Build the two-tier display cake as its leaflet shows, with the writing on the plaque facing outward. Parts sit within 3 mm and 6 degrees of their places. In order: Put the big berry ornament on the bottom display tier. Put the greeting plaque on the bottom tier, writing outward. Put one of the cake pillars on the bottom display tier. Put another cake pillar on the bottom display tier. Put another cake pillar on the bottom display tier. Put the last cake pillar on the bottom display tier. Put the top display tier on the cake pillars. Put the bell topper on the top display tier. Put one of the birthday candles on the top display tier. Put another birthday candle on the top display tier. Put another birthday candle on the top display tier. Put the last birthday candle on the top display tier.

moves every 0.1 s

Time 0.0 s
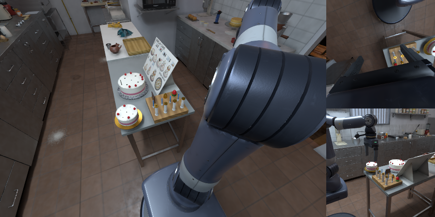C550 R563583357500600500408500461110e527526281

hold
R500498500
R500492500e500492500
R500484500e500483500
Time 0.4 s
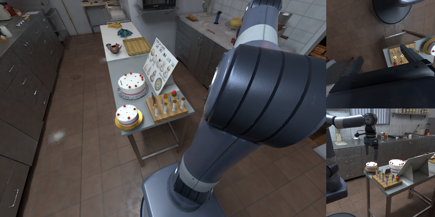C550 R563583357500600499408500461110e527528281

R500477500e500478500
R500473500e500479500
R500476500e500480500
R500479500e500480500
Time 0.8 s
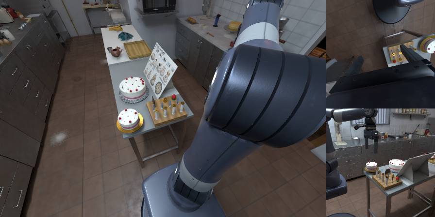C550 R563581357500600500408500460110e527528281

R500482500e500480500
R500480500e500480500
R500480500e500480500
R500481500e500480500
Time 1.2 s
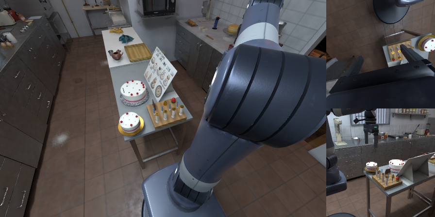C550 R563581357500600500408500460110e527528281

R500486500e500480500
R500493500e500486500
hold
hold
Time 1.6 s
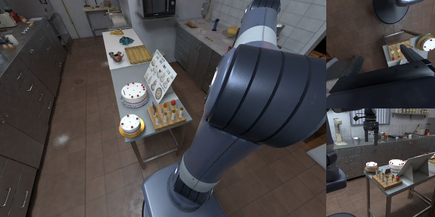C550 R563584357500600499408500460110e527526281

hold
hold
hold
B500502498
B500507493
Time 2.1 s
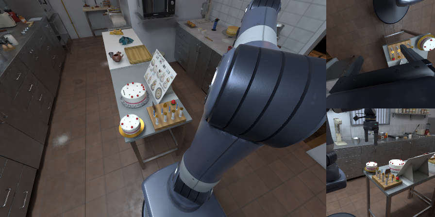C550 R563584357500600499408500460110e527527281

R499499499 B499513487
B499519481
B499525475
B499531469
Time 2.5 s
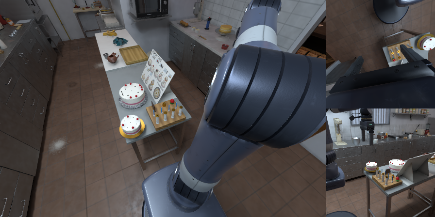C550 R563583357500600499408500460110e528526281

B499536465
B499541459
B499545455
B499549450
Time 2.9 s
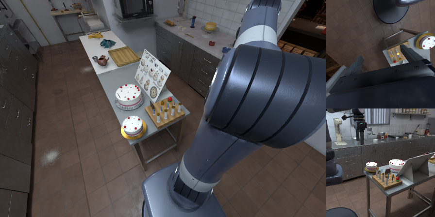C550 R563584357500600499408499460110e528527282

B499555445
B499558443
B500561439
B500565434
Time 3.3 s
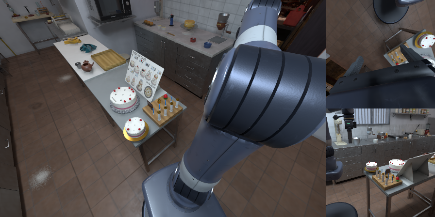C550 R563583357500600500408500460110e529526282

B500566434
B500570430
B500570431
B500572428
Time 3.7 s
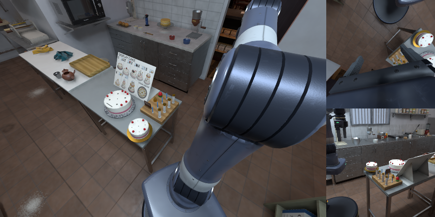C550 R563583357500600500408500460110e530526283

B500571428
B500573426
B500571429
B500570430
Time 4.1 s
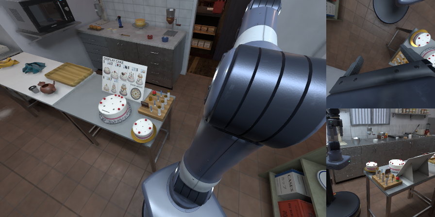C550 R563583357500600500408500461110e530526283

B500569431
B500570431
B500567433
B500562437
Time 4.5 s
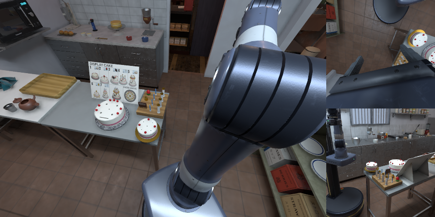C550 R563583357500600500408500461110e529526282

B500559440
B500556444
B499552449
R501500501 B499548453
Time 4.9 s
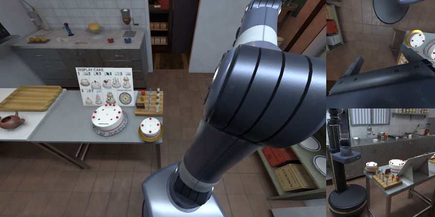C550 R563583357500600500408500461110e529526282

B499542457
B499537462
B499533467
B499528472
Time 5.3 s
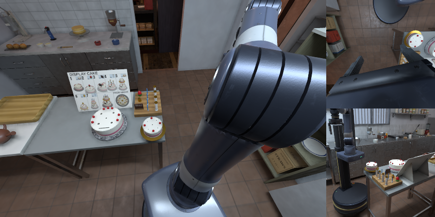C550 R563583357500600500408500461110e528526281

B499522478
B499516484
B499510490
B500505495
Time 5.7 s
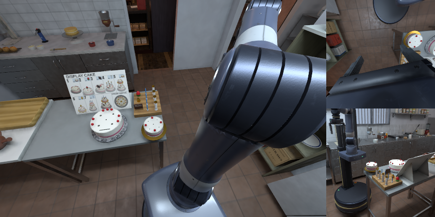C550 R564583357500600500408500461110e527526281

B504506495
B510516488
B517529479
B523539471
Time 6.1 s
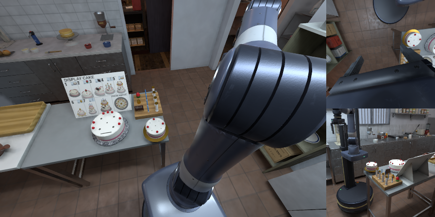C550 R563583357500600500408499460110e528527281

B528545465
B530549462
B530550462
B529547464
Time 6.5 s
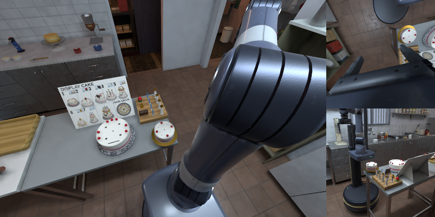C550 R564583357500600500408500460110e530526280

B525540469
B519530476
B511519485
B504507495
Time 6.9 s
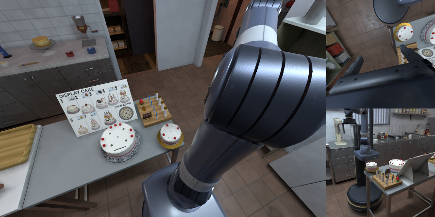C550 R564583357500600499408500461110e528526280

hold
hold
hold
R498501501500500500460
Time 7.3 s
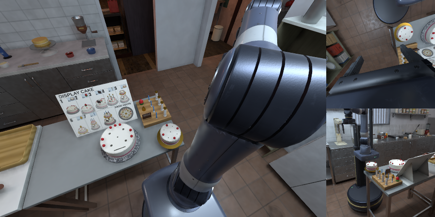C550 R563583357500600500408500461110e527526281

R491507508500500500460
R483514516500500500460
R474521524500500500460
R469525529500500500464
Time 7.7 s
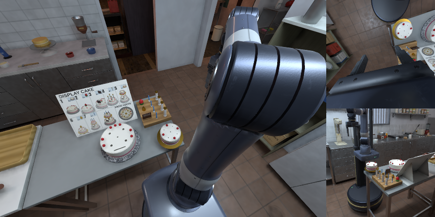C550 R554590365500600499408500460078e527527284

R467526530
R466527530
R466527530
R466527530
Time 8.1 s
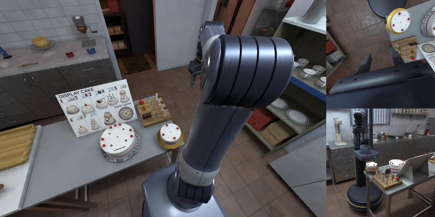C550 R539603377501600499408500460056e527528294

R467526529
R466527529
R466526528
R465526528
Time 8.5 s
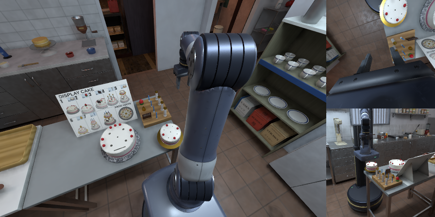C550 R524614390501600499408500460056e525532307

R463527527
R462527525501500501500
R462526524
R462526524
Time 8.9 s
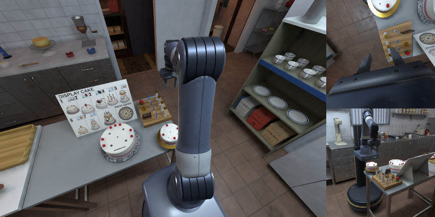C550 R507626401500600499408500460056e519538320

R461527523
R460527521
R461526520
R460526520
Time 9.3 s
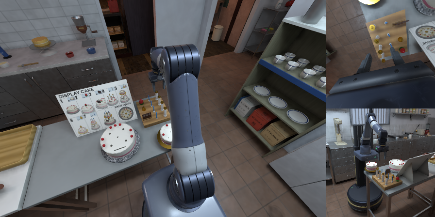C550 R489639410500600499408500461056e511547333

R460526519
R460526518
R461525517
R461525517
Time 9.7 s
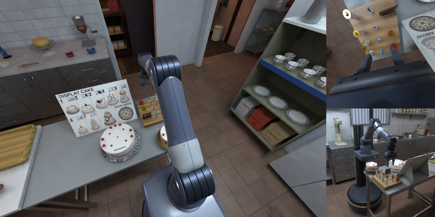C550 R471650418500600499408500461056e501560343

R463524516
R467521514
R473518512
R479516509
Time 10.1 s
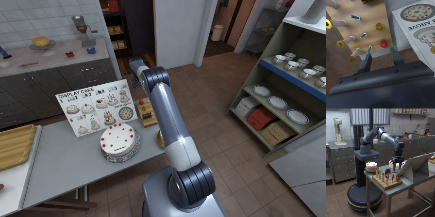C550 R457660424500600499408500461056e492575350

R488514506
R495512502
R499508500
R501503500
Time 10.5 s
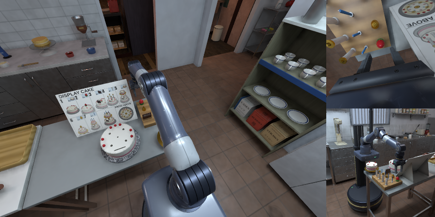C550 R455665425500600500408500461056e489580351

R501501500
hold
hold
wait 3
R502498499
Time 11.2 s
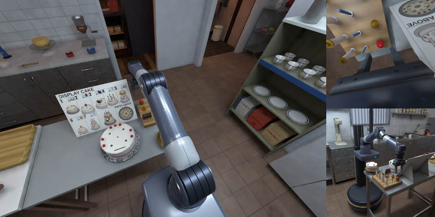C550 R455665425500600500408500461056e489581352

hold
R502499499
hold
hold
R500509498
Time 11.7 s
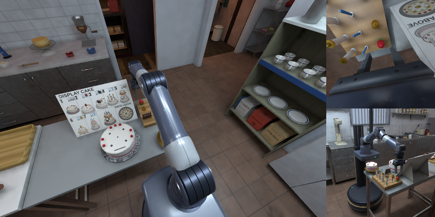C550 R455665425500600500408500461056e489580352

R499519497
R500525497
R500525498
R500525499
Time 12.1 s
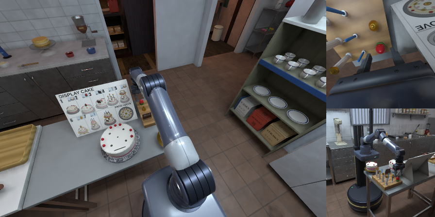C550 R455676424500600500408500460056e488584353

R501524499
R501520499
R501515499500500500460
R500508500501500500460
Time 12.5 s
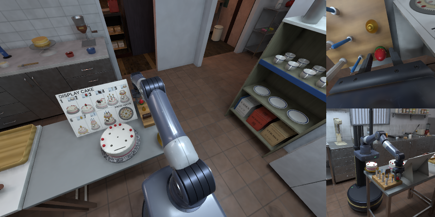C550 R455685424500600500408500461046e488589354

R501503500501500500460
R501499499500500500460
R501499499
hold
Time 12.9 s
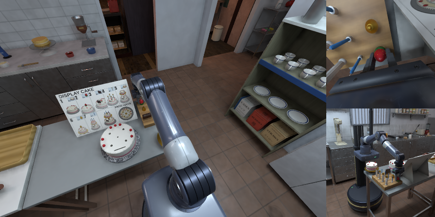C550 R455685424500600500408500460032e488590355

hold
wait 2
R501485499
R501471499
R504460496
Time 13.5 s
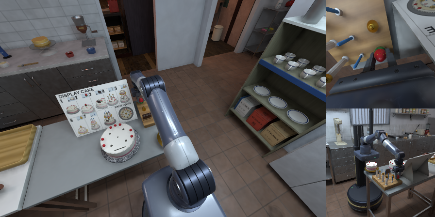C550 R455679424500600500408500460032e488586353

R509455492
R521463483
R531474474
R535486467
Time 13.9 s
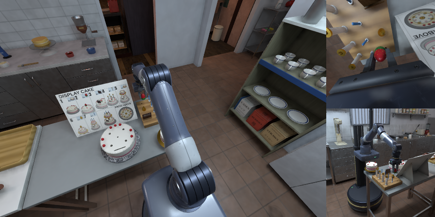C550 R463664417500600500408500460032e494568346

R533493463
R524494457
R510493452
R491492453
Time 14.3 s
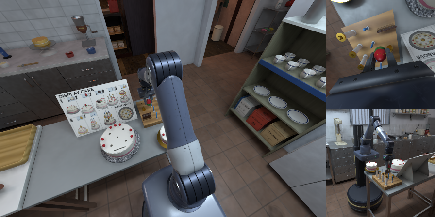C550 R473661399500600500408500461032e500552335

R477492457
R471493459
R469493460
R468492460
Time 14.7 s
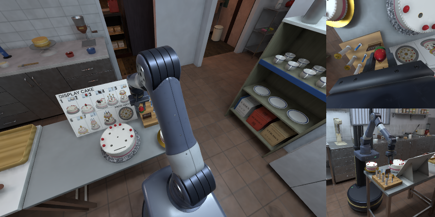C550 R462658380501600500408501460032e496545324

R468492461
R468492461
R468492460
R469492461
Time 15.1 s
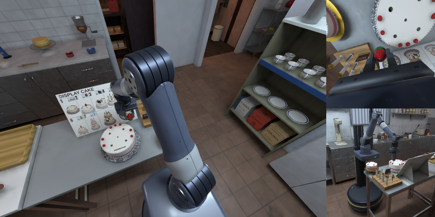C550 R448654363501600500408501461032e491542314

R469493462
R472494465
R475496468
R481503475
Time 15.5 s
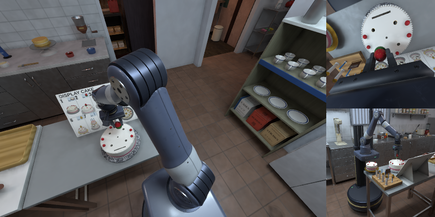C550 R435652347501600500408501461032e487540306

R487510483
R493513490
R498511496
R500507499
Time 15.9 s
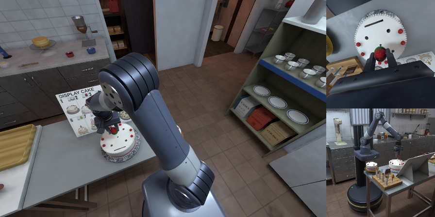C550 R431657342501600500408501461032e483542306

R501503500
R501501500
hold
hold
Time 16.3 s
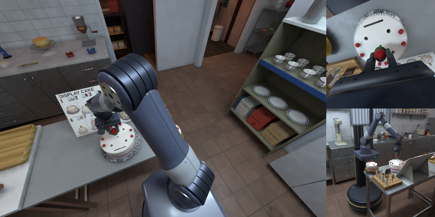C550 R431658342501600500408501461032e482543306

hold
R501507500
R501514500
R501515500
R501512500
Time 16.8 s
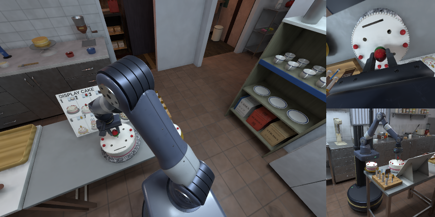C550 R431663342501600500408501460032e480545308

R501511500
R501513500
R501514500
R501513499500500501500
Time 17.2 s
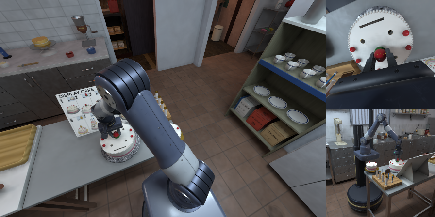C550 R431669343501600500408501460032e477547310

R501507499
hold
hold
R501500500500500500516
